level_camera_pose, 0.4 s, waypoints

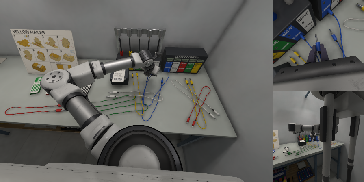R 107 501 509, 29 86 42, 83 -1 -55, 14. Base. Head 4 54. Camera 579, 0 81 59, 100 0 0
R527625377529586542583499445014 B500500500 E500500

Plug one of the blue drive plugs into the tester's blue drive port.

R516623383507586550599499489000 E499500
